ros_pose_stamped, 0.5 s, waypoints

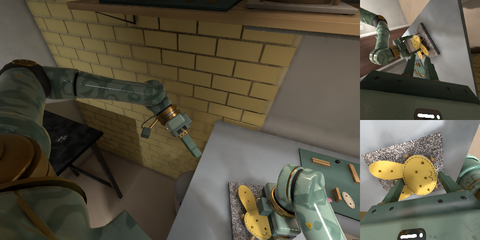R 400 -26 71, 0 0 -100, -85 -53 0, 91. L 382 218 206, -2 -79 -61, 44 54 -72, 24. Base. Head 40 41. Camera 116 54 604, 57 48 -66, 64 -77 0
right_pose: {position: {x: 0.4000, y: -0.0258, z: 0.0709}, orientation: {x: -0.873, y: 0.487, z: 0.001, w: 0.000}}
right_gripper: {position: 0.0906}
left_pose: {position: {x: 0.3818, y: 0.2175, z: 0.2055}, orientation: {x: 0.207, y: 0.872, z: -0.433, w: 0.092}}
left_gripper: {position: 0.0239}
base: {forward: 0.0000, left: 0.0000, turn_left: 0.000}
head: {pan: 0.699, tilt: 0.721}

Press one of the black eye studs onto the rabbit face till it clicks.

right_pose: {position: {x: 0.3770, y: -0.0852, z: 0.1045}, orientation: {x: -0.873, y: 0.487, z: -0.017, w: 0.012}}
left_pose: {position: {x: 0.4327, y: 0.2489, z: 0.1838}, orientation: {x: 0.402, y: 0.853, z: -0.319, w: 0.093}}
left_gripper: {position: 0.0209}
base: {forward: -0.0001, left: 0.0001, turn_left: 0.000}
head: {pan: 0.696, tilt: 0.721}
